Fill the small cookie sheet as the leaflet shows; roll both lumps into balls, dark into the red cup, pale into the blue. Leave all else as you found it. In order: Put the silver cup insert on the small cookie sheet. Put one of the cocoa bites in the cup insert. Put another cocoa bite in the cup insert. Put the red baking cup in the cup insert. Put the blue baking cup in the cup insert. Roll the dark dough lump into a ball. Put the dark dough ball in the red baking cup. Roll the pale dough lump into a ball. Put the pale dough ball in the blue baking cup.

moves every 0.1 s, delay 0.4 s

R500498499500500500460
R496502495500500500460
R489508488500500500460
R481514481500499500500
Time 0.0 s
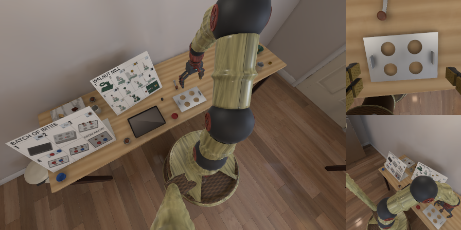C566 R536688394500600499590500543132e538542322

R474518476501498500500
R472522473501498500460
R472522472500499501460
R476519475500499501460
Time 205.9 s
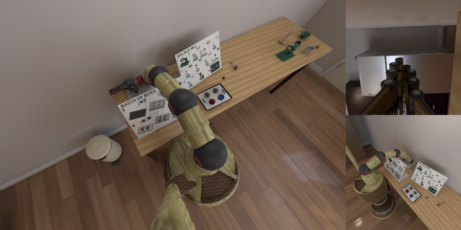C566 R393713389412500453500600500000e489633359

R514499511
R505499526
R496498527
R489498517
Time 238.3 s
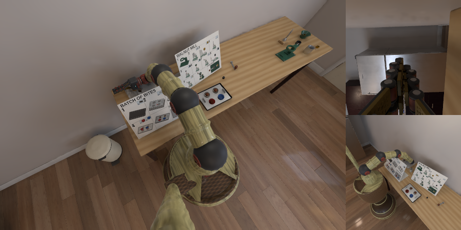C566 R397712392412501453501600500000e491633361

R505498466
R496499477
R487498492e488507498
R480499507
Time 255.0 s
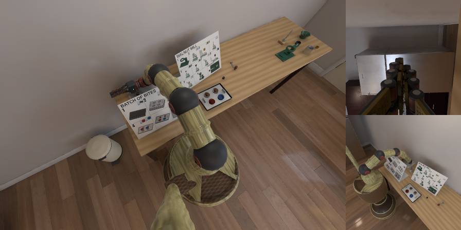C566 R396712384411500454500600500000e489629359

R507498500
R506499500
R503499499
R500498499
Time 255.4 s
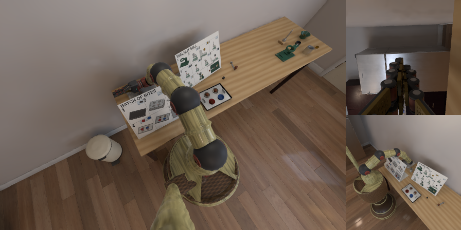C566 R401712385411500454500600500000e492628360

R497498498
R495498497
R494498492
R493498488
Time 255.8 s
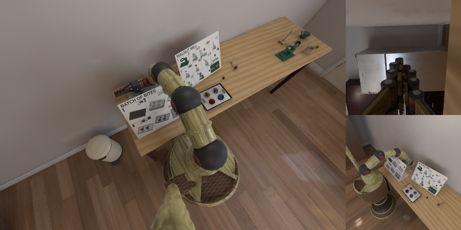C566 R403712385411500453500600500000e493627360

R492498491
R492498498
R493497507
R495498513
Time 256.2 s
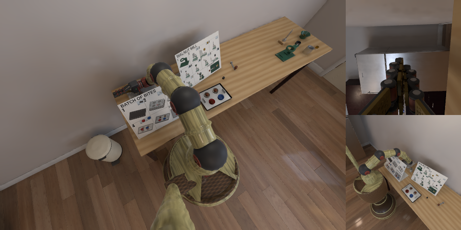C566 R401712384412501453500600500000e491627359

R499498513
R505498508
R513497500
R520497493
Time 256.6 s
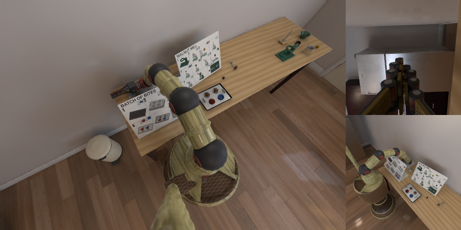C566 R397712382412500453500600500000e489628359

R524497489
R525498490
R519498499
R511499510e505509508
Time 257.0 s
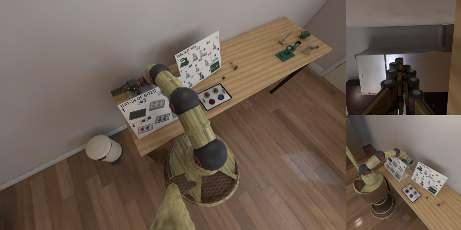C566 R397712386412500453500600500000e491629360

R500499519
R492499521
R487498514
R486497503
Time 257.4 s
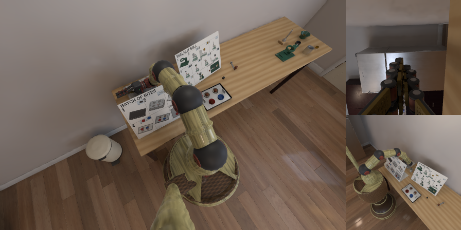C566 R407712384411500454500600500000e495625361

R490497487
R495497474
R499497468
R500498469
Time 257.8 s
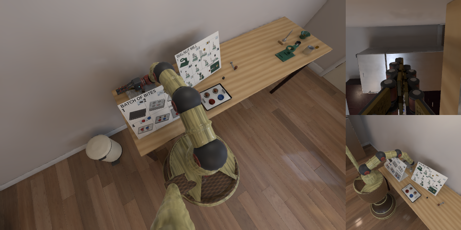C566 R404713391412500453500600500000e495631362

R495498481
R491498492
R493498498
hold
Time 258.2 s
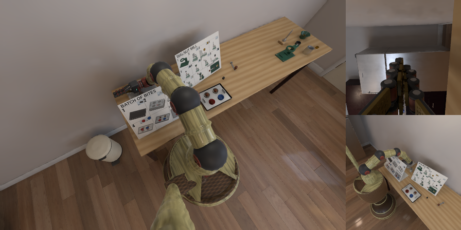C566 R401712382411500454500600500000e491626360

hold
R502498499
hold
hold
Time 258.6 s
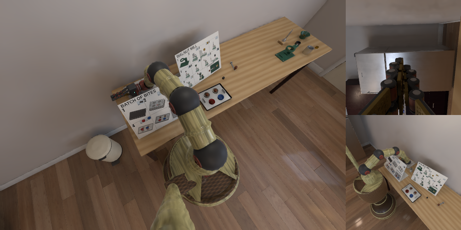C566 R398712378411500453500600500000e489625358

hold
R501499499
hold
hold
hold
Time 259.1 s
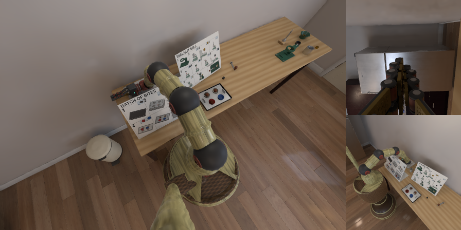C566 R398712377412500453500600500000e489625358

R493497508
R486497516
R490498517
R501499514
R517497508
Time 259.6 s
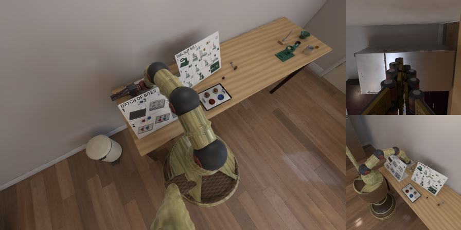C566 R398713377412500453500600500000e489625358

R529497503
R533497501
R531498503
R519498509
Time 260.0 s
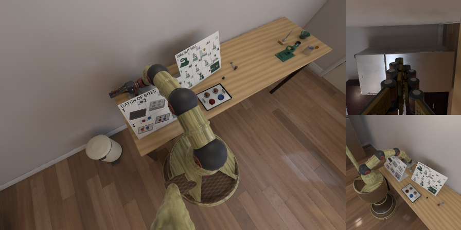C566 R394713384412500453501600500000e489629359

R505499514
R488498516
R479498513
R478497505
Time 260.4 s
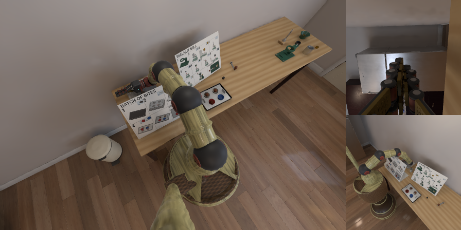C566 R406712386411500454500600500000e495626361

R485497494
R498497483
R509498474
R514498471
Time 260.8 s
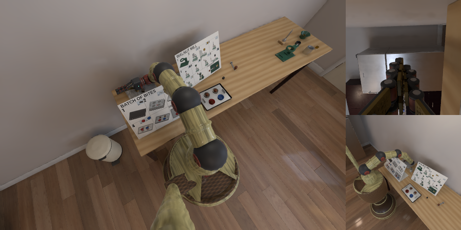C566 R403713392412500453500600500000e494631362

R514498472
R505498479
R494498488
R483498498
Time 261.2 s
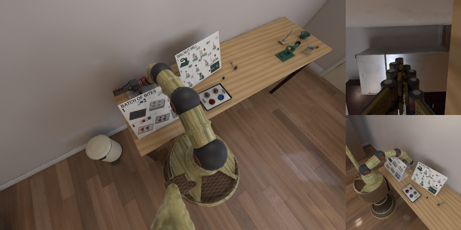C566 R401712386411500454500600500000e492628360

R479499504
R484497509
R495497512
R511497515
